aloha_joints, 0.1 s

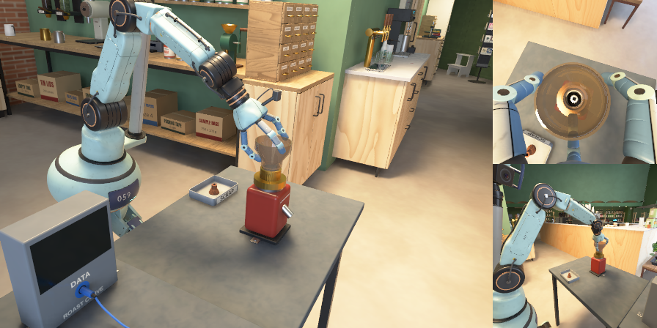R joints 7 12 92 34 34 70, 617 4 266, 59 23 -77, -6 -94 -33, 92, tips 0 -60 147, 46 23 146, -46 22 147. Torso joints 157. Base. Camera 1003 -848 626, -44 80 -40, 86 50 5
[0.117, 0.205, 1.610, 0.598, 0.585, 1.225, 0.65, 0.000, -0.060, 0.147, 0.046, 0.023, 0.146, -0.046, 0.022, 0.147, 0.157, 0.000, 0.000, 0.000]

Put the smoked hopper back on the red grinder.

[0.117, 0.210, 1.620, 0.612, 0.573, 1.209, 0.54, 0.001, -0.036, 0.145, 0.019, 0.001, 0.139, -0.025, 0.007, 0.142, 0.157, 0.000, 0.000, 0.000]
